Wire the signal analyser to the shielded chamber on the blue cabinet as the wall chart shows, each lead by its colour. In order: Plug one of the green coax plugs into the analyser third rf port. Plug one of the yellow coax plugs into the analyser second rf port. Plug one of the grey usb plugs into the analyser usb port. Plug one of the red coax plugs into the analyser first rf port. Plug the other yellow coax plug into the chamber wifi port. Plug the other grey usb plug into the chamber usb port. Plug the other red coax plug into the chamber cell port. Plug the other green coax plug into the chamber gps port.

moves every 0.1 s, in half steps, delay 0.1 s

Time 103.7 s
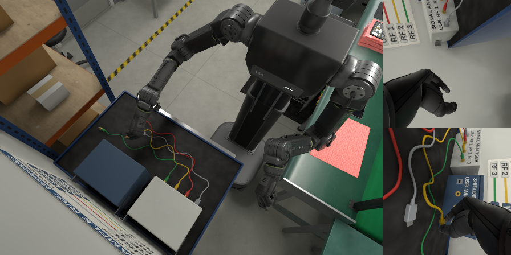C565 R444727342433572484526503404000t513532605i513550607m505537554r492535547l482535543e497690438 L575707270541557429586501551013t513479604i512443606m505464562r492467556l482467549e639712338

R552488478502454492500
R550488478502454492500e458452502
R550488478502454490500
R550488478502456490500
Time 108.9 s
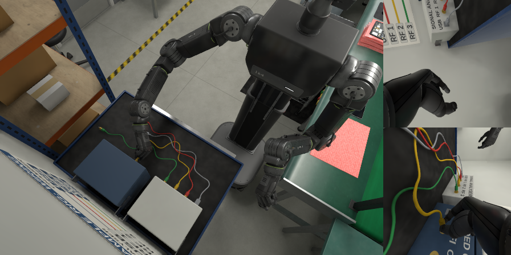C565 R453725318449567445573500432000t513531605i513550607m505538553r491536547l481535542e488687423 L576707270541557429586501551013t513479604i512443606m505464562r492467556l482467549e639713338

R496498496t505526488i505472487
R496498494t505528486i506469485
R496498492
R496498494
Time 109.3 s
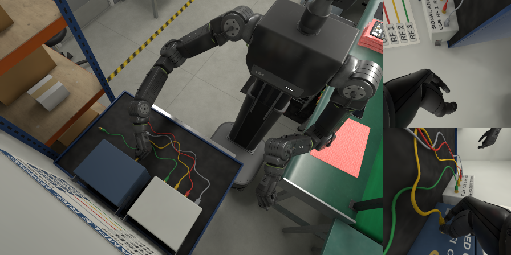C565 R453725318449567445573500432000t514532605i513550607m505538553r491536547l481535542e488687422 L576707270541557429586501551013t513479604i512443606m505464562r492467556l482467549e639713338

hold
hold
R494500496500500502500
R492500496500492502500t502527486i506468484
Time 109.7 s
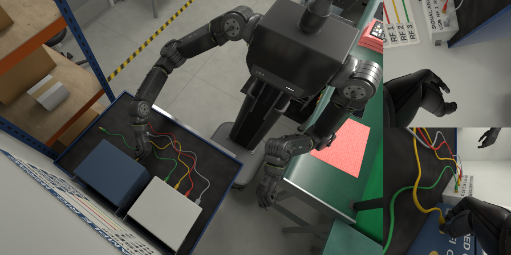C565 R453725318449567445573500432000t515532604i513550607m505538553r491536547l481535542e488687422 L576707270541557429586501551013t513479604i512443606m505464562r492467556l482467549e639713338

R490500498500482502500
R488500498500476500500
R486498496500474500500
R488498492500480500500
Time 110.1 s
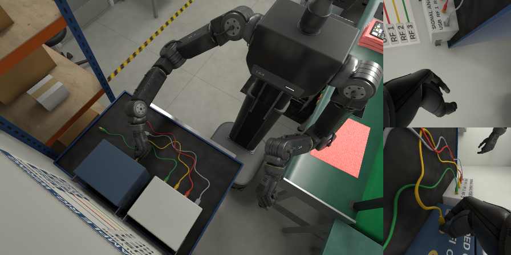C565 R452725318455567440580500440000t515533604i514550607m505538553r491536547l481535542e487686419 L576707270541557429586501551013t513479604i512443606m505464562r492467556l482467549e639713338

R488498490498488500500
R490498488
R490500486
R488500484500500502500
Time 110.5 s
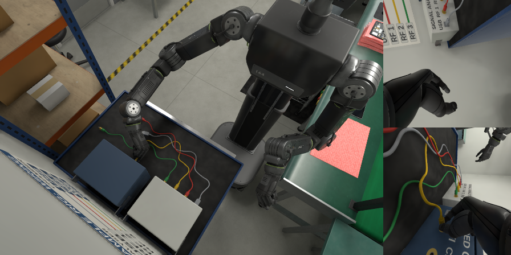C565 R451725317460567437585500447000t516533604i514550607m505538553r491536547l481535542e487686417 L576707270541557429586501551013t513479604i512443606m505464562r492467556l482467549e639713338

R488502484
Rt499526487i506467483
hold
hold
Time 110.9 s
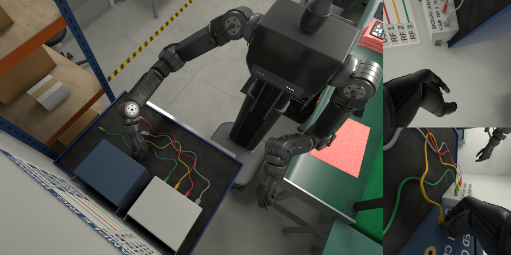C565 R450724316460567437585500447000t517533604i513550607m505538553r491536547l481535542e487686415 L576707270541557429586501551013t513479604i512443606m505464562r492467556l482467549e639713338

R498502498t499514495i503482494
R502502504t500499500i501500500
R504506506i500502500
R504504506t501498500i500502500
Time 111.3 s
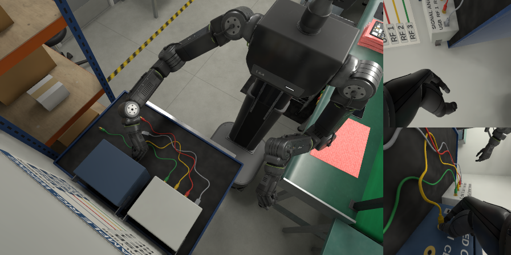C565 R450724316460566437585501447000t516533604i513551607m505538553r491536547l481535542e487686417 L576707269541557429586501551013t513479604i512443606m505464562r492467556l482467549e639713338

R506494508504504498500t502498500i500501500
R512482514508508494500t501497500i500501500
R520466526514514490500t499492500i499506498m500498503r500498502l501499502
R526456536518518486500t497489500i499508498m500499503r500499502l501499504
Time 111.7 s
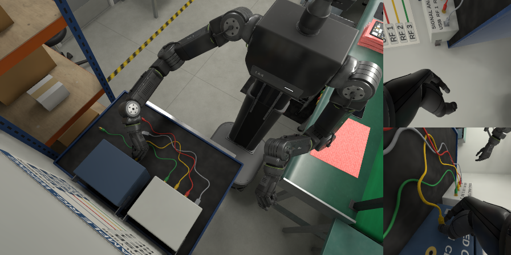C565 R451723318459569440583500444004t517529604i513554607m505538553r491536547l482535542e486684420 L575707269541557429586500551013t513479604i512443606m505464562r492467556l482467549e639713338

R526458542518528488500t497492500i500506498m500499506r500498505l500499503
R524468544514534492500i500502500m500500504l500499505
R518486544506540498500m500500505
R514496542500542502500t499499500i500499500m500500504r500500502l501500503
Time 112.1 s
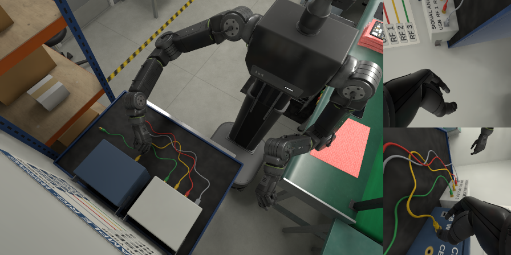C565 R455717326455577455572502430016t514520604i513561605m505536559r491534552l482533548e483678430 L575707270541557429586500551013t513479604i512443606m505464562r492467556l482467549e639713338

R512504542496542504500m500500502
R512504540496542506500m500500501r500500502
R512504538496542506500m500500501
R510504538496542506500r500500502
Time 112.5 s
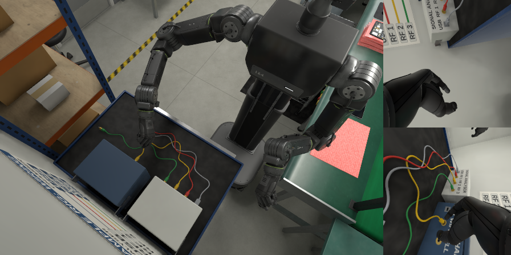C565 R456718334442575467551502414016t513520604i513560605m505536562r491534554l482533550e487678439 L575707270541557429586500551013t513479604i512443606m505464562r492467556l482467549e639713338

R508506540496544508500
R508506540496544508500
R506506540498546508500
R506506540498546508500
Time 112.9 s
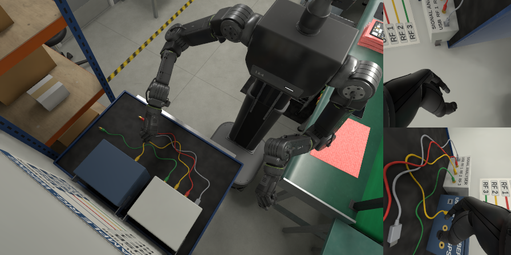C565 R457719341433572482528501404016t513519604i513560605m505536562r491534556l482533550e497687443 L575707270541557429586500551013t513479604i512443606m505464562r492467556l482467549e639713338

R506508540498546508500
R506508540498544508500
R506516534498544506500
R506522526498544504500
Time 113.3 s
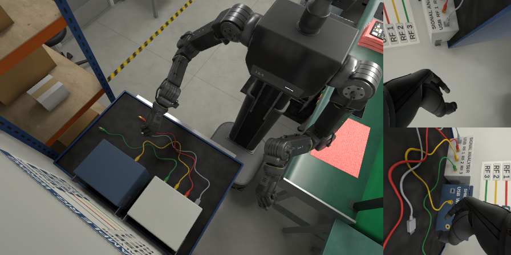C565 R458720348428569500501500400016t513519604i513560605m505536562r491534556l482533550e510697442 L575707270541557429586500551013t513479604i512443606m505464562r492467556l482467549e639713338

R504532514500540502500
R504534504502534502500
R504532498502524500500
R504524498502518500500
